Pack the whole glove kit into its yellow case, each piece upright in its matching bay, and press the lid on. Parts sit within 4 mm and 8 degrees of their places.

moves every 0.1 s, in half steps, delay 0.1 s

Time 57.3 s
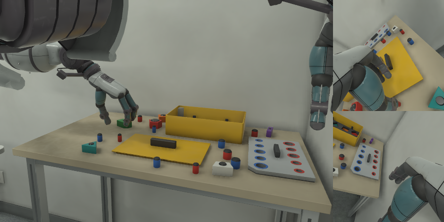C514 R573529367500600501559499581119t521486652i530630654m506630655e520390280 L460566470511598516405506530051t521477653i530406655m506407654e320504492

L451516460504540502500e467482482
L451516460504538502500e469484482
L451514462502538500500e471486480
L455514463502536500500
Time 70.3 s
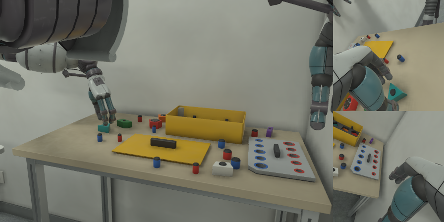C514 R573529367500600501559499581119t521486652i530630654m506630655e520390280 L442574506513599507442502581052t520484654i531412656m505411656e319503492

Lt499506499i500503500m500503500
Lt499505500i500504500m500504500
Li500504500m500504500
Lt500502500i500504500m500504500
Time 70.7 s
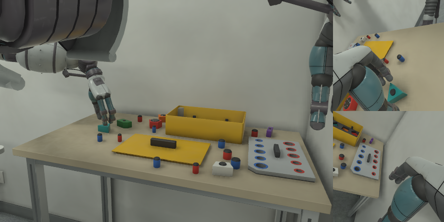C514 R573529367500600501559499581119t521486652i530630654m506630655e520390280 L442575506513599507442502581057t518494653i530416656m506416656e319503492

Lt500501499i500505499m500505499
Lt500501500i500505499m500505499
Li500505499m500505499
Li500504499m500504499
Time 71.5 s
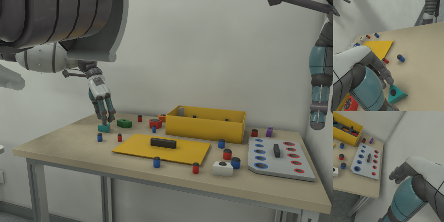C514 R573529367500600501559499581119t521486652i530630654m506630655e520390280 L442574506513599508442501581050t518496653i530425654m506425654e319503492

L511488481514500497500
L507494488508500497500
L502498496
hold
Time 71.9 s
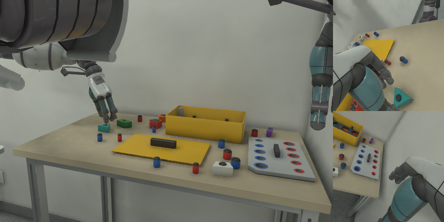C514 R573529366500600501559499581119t521486652i530630654m506630655e520390280 L445572503515597518441495581050t518496653i530425654m506425654e318502491

L500500500
L500502500t500501500
L500512500502500500500
L500526498
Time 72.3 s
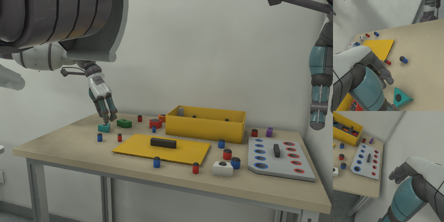C514 R573529367500600501559499581119t521486652i530630654m506630655e520390280 L445572503515597518441495581051t518496653i530425654m506425654e317502491

L500538498500502500500
L500542498e506506502
L502536496
L504524494
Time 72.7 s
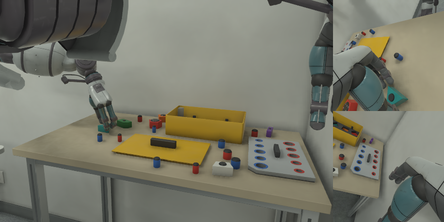C514 R573529367500600501559499581119t521486652i530630654m506630655e520390280 L445580502515597518442494581051t518497653i530425654m506425654e318504491

L504514494
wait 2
Li499501500
Lt501490500m500504499
Li500506498m500506497
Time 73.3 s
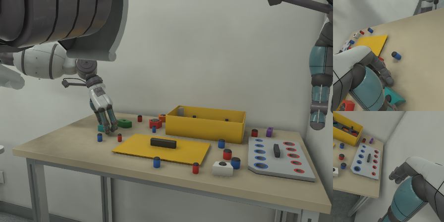C514 R573529367500600501559499581119t521486652i530630654m506630655e520390280 L445583502515597518442494581051t518497653i530426654m506425654e319505491

Lt501491500i501506498m500506497
Lt501496500i501506498m501506497
Li500506498m501506497
Li500506498m501506497
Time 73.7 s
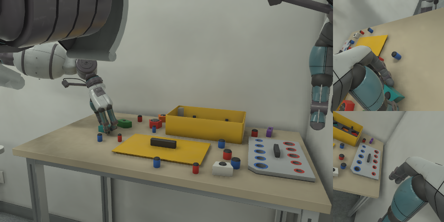C514 R573529367500600501559499581119t521486652i530630654m506630655e520390280 L445583502515597518442494581034t519487653i530432652m506432651e319505491

Li499506497m500506497
Li499506498m500506497
Lt500496501i499506498m500506497
Li500506498m500505497
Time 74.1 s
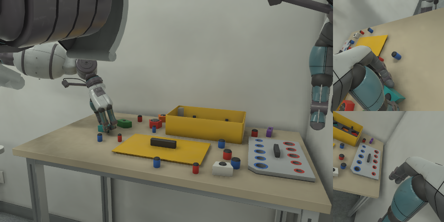C514 R573529367500600501559499581119t521486652i530630654m506630655e520390280 L445583502515597518442494581032t520489653i530437650m506437649e319505491

Lt500495501m500505497
Li500506497m501505496
hold
L500498500
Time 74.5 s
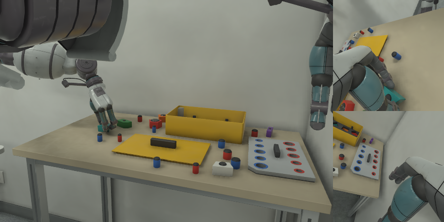C514 R573529367500600501559499581119t521486652i530630654m506630655e520390280 L445583502515597518442494581031t519491654i530440650m506440647e319505491

L500490500
L500478500
L500462500t500494499
L504446500
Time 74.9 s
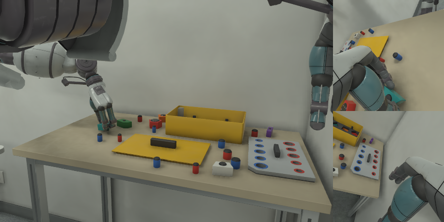C514 R573529367500600501559499581119t521486652i530630654m506630655e520390280 L445580502515597518442494581031t520492654i530441649m507440647e319504491

L518436503
L538430505500498500500t500490500
L566438509t500491500e550490532
L589446513500498500500t500493501
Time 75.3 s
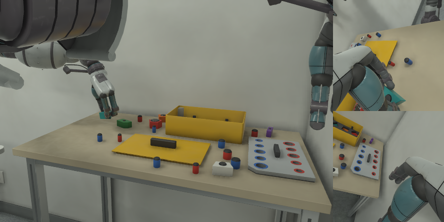C514 R573529367500600501559499581119t521486652i530630654m506630655e520390280 L448570502516597518442494581031t520492653i530441649m507440646e320502493

L603460516500496500500
L609472516
L611482516500496500500
L611486518502496500500e604504534
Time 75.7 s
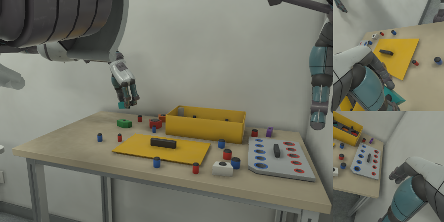C514 R573529367500600501559499581119t521486652i530630654m506630655e520390280 L466559505515597518440495580031t520492654i530441649m507440646e339502502

L613492518502496500500e608498530
L613496516502496498500e609500524
L613502516502496498500e605508516
L613504516502496498500e607504512
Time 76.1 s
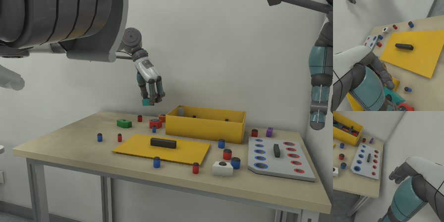C514 R573529367500600501559499581119t521486652i530630654m506630655e520390280 L493557509514597518438494578031t520492654i530441649m507440646e362503508

L613504516500496498500
L613508516500496498500
L611508518502496498500
L607512516502496498500e607500492
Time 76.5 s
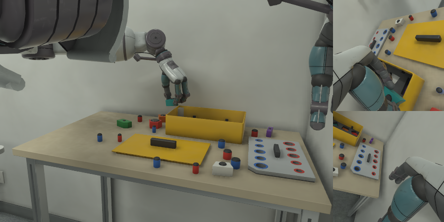C514 R573529367500600501559499581119t521486652i530630654m506630655e520390280 L516558512514597518435495576031t520492654i530441649m507440646e385505510

L597510515502496498500
L581510512502496498500
L559508510
L538506507
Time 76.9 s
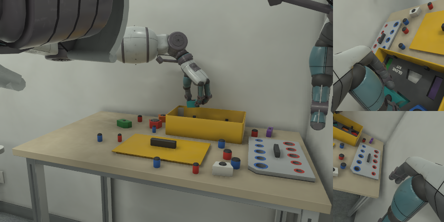C514 R573529367500600501559499581119t521486652i530630654m506630655e520390280 L535559515513597518434495575031t519492654i530441649m507440646e406505507

L518504505
L504502502502498500500
hold
hold
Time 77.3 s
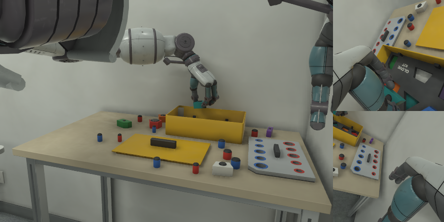C514 R573529367500600501559499581119t521486652i530630654m506630655e520390280 L542561516513597519433495574031t520492654i530441649m507440646e411506506

L502510500502502504500
L504522500501502510500
L504542498501502512500
L504556500501500510500e527512490
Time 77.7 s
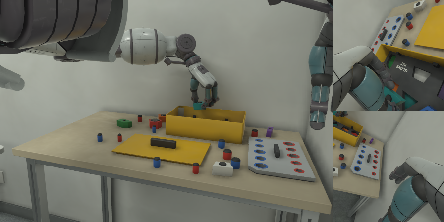C514 R573529367500600501559499581119t521486652i530630654m506630655e520390280 L542563516510598520434492574031t520492654i530441649m507440646e414506505

L502558500502500506500e519516491
L500546500e508516495
L498538500
L500526500500500500500
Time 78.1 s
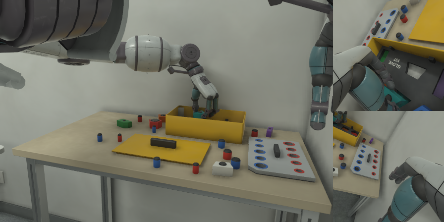C514 R573529367500600501559499581119t521486652i530630654m506630655e520390280 L543572516505598520434488574031t520492654i530441649m507440646e417509503

L500522500
L500520500
L500512500
L500504500
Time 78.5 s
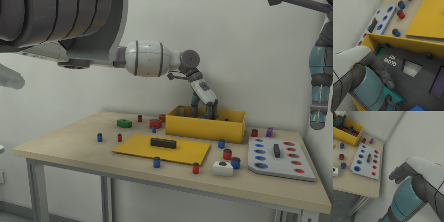C514 R573529367500600501559499581119t521486652i530630654m506630655e520390280 L542579516505598520434488574031t520492654i530441649m507440646e418512503

Lt500495500i500502499
Lt500492500
Lt498505500i500497502m500495503
Lt498507499
Lt497510499i500496502m500494503
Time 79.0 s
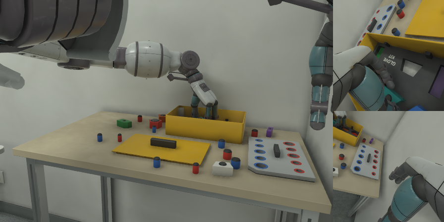C514 R573529367500600501559499581119t521486652i530630654m506630655e520390280 L542579516505598520434488574032t519493654i530441649m507440647e418512503

Lt498509499i500494503m500495503
Lt499505500m500498502
Lt500501500m500501501
Li500494503m500501501
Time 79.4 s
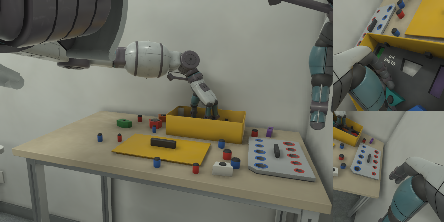C514 R573529367500600501559499581119t521486652i530630654m506630655e520390280 L542579516505598520434488574046t517503653i530441650m507433651e418512503

hold
hold
Li501494503m500499501
hold
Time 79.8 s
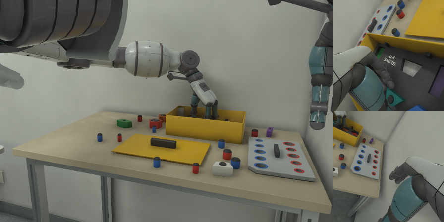C514 R573529367500600501559499581119t521486652i530630654m506630655e520390280 L542579516505598520434488574046t517503653i529440651m507434652e418512503

hold
L502496498i502487505
L500484498i502485505
L500470500i501485505
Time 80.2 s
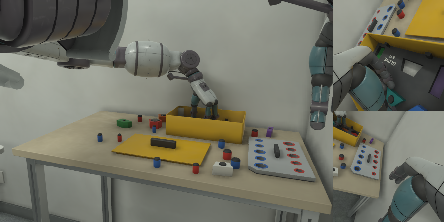C514 R573529367500600501559499581119t521486652i530630654m506630655e520390280 L542578516505598520434488574048t517503653i530437652m507433653e418512503

L500456500t500499500i500494502e497472508
L500444500t501496500i499504499m499499501
L500442500t501495500i499508498
L500452500i499507498m499499501
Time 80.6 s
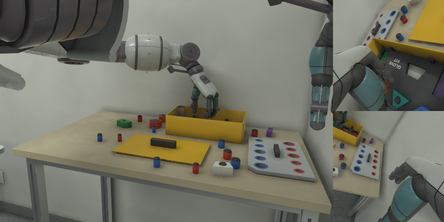C514 R573529367500600501559499581119t521486652i530630654m506630655e520390280 L543570516505598521434488574052t517501653i531425657m507433653e417507504

L500466500t500498500
L500484500t500499500
hold
hold
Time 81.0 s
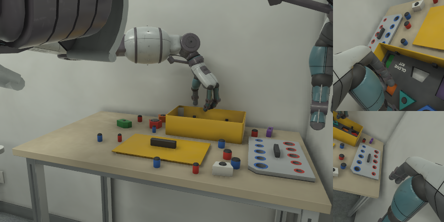C514 R573529367500600501559499581119t521486652i530630654m506630655e520390280 L543562516505598520434488574045t518497653i530431655m506432654e417504505

L500500500
hold
Lt500502500i499491502m500503497
Lt501507500i497471504m501514482
Lt503512500i494453502m502518459
Lt504514499i494451496m503510449
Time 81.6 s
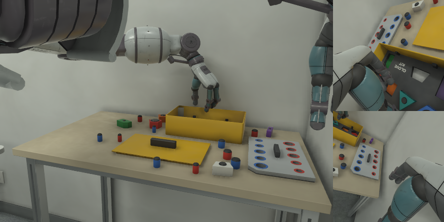C514 R573529367500600501559499581119t521486652i530630654m506630655e520390280 L543562516505598520434488574051t518500653i529420657m506438648e417504504

Li495468494m501499461
Li497486496
Lm500498494
hold
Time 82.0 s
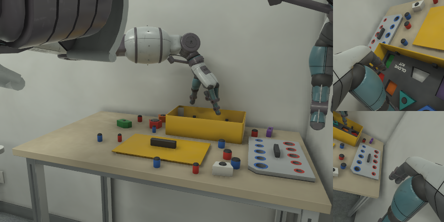C514 R573529367500600501559499581119t521486652i530630654m506630655e520390280 L543562516505598520434488574084t522513652i523372653m508446595e417504505

L498500502t500494501i500501500
L492498505500496500500t500491501i500505501
L483496511498490500500t499489501i499508502
L470494520498484498500t499489500i499509501
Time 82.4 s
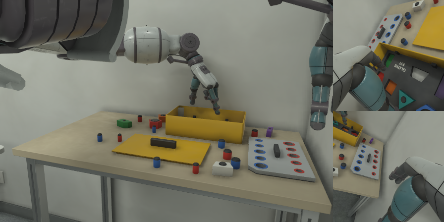C514 R573529367500600501559499581119t521486652i530630654m506630655e520390280 L541562517504598520433488573075t522506653i522375654m509446593e416504505

L460492529498478496500t500489500i500510500e445492516
L449490536496470496500t500489500i500510500e429490517
L441488540496466496500t500490500i500510500e421492516
L437490541496466496500t500489500i500510500e417492514
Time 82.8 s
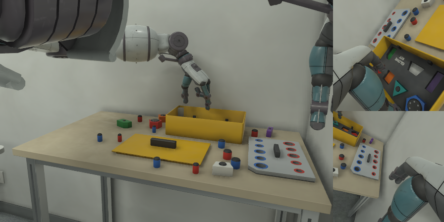C514 R573529367500600501559499581119t521486652i530630654m506630655e520390280 L532560523503598519420491560055t521492653i522388655m509446593e405502508

L437490543496466494500t500491500i500511500
L437490543496464494500t500497500i500510500
L437492543498464494500t500498500i500505500
L437494543498464494500i500502500e424488502
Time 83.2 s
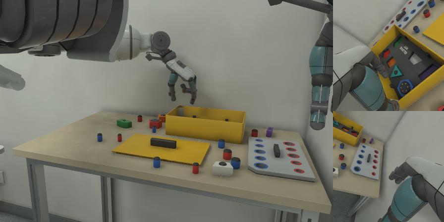C514 R573529367500600501559499581119t521486652i530630654m506630655e520390280 L519558532502598518407495538040t521483653i521401655m509446593e388501510

L437496543498464494500t501489499i501511499m500500497
L439500542498466494500t500499500i500501500m500499500
L441506538498468494500t500501500m500500501
L451514532500474496500
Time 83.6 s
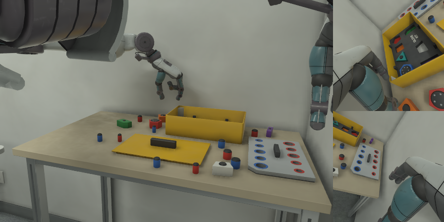C514 R573529367500600501559499581119t521486652i530630654m506630655e520390280 L506558541502598517401500513033t522479653i522406654m509445592e372500510

L464522525500480498500
L481538515500488498500e482508497
L494548506e494512498
L500546500
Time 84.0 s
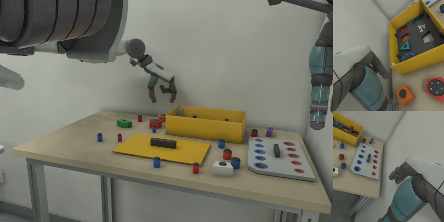C514 R573529367500600501559499581119t521486652i530630654m506630655e520390280 L499564545502598517400502500037t521481653i522403655m509446593e364501509

L502534498
L500520500
L500506500
hold
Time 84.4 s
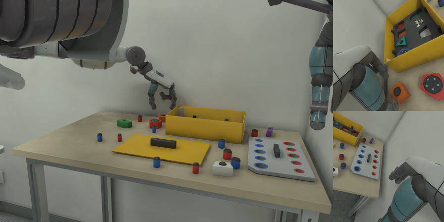C514 R573529367500600501559499581119t521486652i530630654m506630655e520390280 L500570545502598517400502500037t521481653i522403655m509446593e364504508

hold
L500512502
L500526502502498500500
L500540502
L500542500500498500500
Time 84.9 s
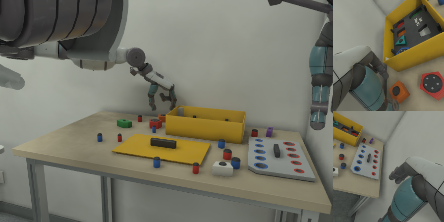C514 R573529367500600501559499581119t521486652i530630654m506630655e520390280 L500572545502598518400502500037t521481653i522403655m509446593e364505508

L500538500
L500526500
L500516500
hold
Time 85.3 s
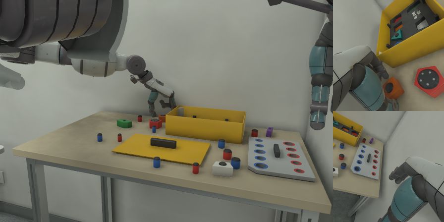C514 R573529367500600501559499581119t521486652i530630654m506630655e520390280 L500580546502598518400502499037t521481653i522403655m509446593e365508508

hold
hold
Lt500496500i500503500
Lt500495500i500505500
Lt500495500i500505500
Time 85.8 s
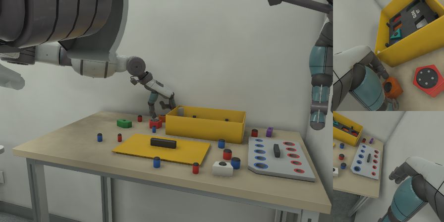C514 R573529367500600501559499581119t521486652i530630654m506630655e520390280 L500580546502598518400502499034t521480653i522404655m509446593e365509508

Lt500496500i500505500
Lt500496500i501505500
Li501505500
Lt500496500i501505500
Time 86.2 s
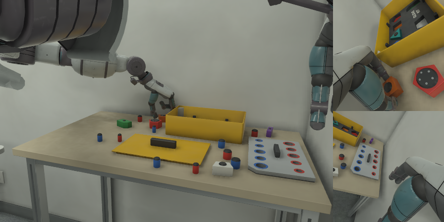C514 R573529367500600501559499581119t521486652i530630654m506630655e520390280 L500580546502598518400502499026t521475653i522410655m509446593e365509508

Lt500496500i500505500
Lt500501500i500501500
Lt500497499i500504499m500500499
Lt501492498i501508498m500500496
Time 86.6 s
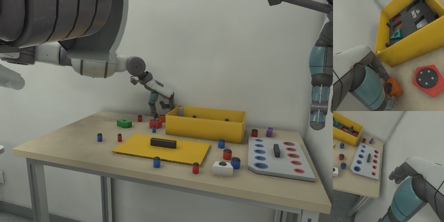C514 R573529367500600501559499581119t521486652i530630654m506630655e520390280 L500580546502598518400502499024t521474653i522413655m509446593e365509508

Lt501489498i501510498
L500494500m500500496e502490502
L500484500t500490498i501510498m500500496
L500468500m500500496
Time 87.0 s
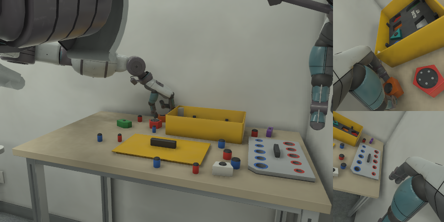C514 R573529367500600501559499581119t521486652i530630654m506630655e520390280 L500580546502598518400502499022t522472653i522415654m509446589e365508508

L500456498m500500496
L506438496500502500500
L515422493m500500496
L527416486500506502500e518464507
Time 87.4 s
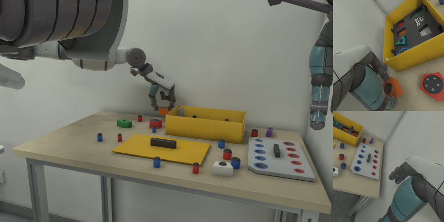C514 R573529367500600501559499581119t521486652i530630654m506630655e520390280 L500569545502598518400502500022t521472653i522414654m509446584e365505508

L542418477500510502500m500500496e533464509
L561432468500514500500e553470510
L577448460500518500500t501490498m500499498
L588468454500522500500
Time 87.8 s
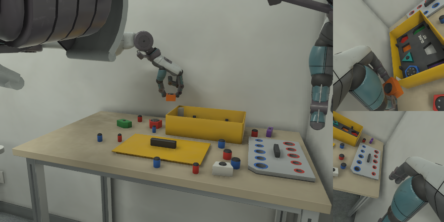C514 R573529367500600501559499581119t521486652i530630654m506630655e520390280 L508555541503598518400502506022t521472653i522414654m509446580e371498510

L594484451500522500500
L596500449500522500500e592504497
L596510449500522500500e595506493
L594516451500522500500e593510489
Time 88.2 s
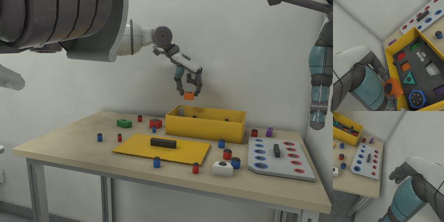C514 R573529367500600501559499581119t521486652i530630654m506630655e520390280 L530551529506598517403502524022t521472653i522414654m509445579e389498510

L590524451500522500500e591518485
L582524456500520498500e582520482
L567526465500516498500
L550522474500512498500
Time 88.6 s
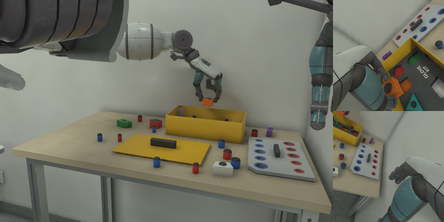C514 R573529367500600501559499581119t521486652i530630654m506630655e520390280 L547555521508598516407502537022t521472653i522414654m509445579e408501507

L536516481500508500500
L521508488500504500500
L510502495
hold
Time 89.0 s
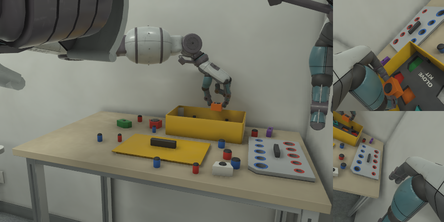C514 R573529367500600501559499581119t521486652i530630654m506630655e520390280 L555559516509598515410502543022t521472653i522414654m509445579e417504504

hold
L498500500
L500506500
L502518498502496498500
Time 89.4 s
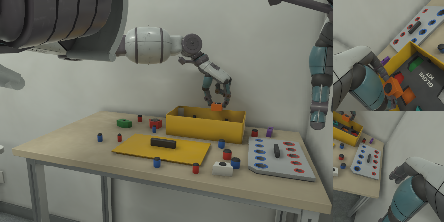C514 R573529367500600501559499581119t521486652i530630654m506630655e520390280 L555559516509598515410502543022t521472653i522414654m509445579e417504504

L504534498502494498500
L502550500500492498500e498518498
L502556500t502490499e498520496
L500552500
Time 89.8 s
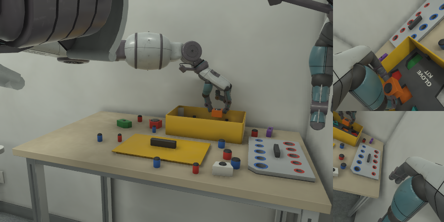C514 R573529367500600501559499581119t521486652i530630654m506630655e520390280 L556565516510598516408503539022t521472653i522414654m509445579e417507504

L500542498
L500530500
L500522500
L500520500
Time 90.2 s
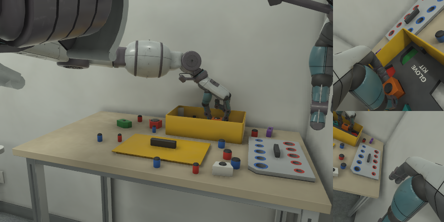C514 R573529367500600501559499581119t521486652i530630654m506630655e520390280 L556575516510598516408503539022t522472653i522414654m509445579e417511503

L500516498
hold
hold
hold
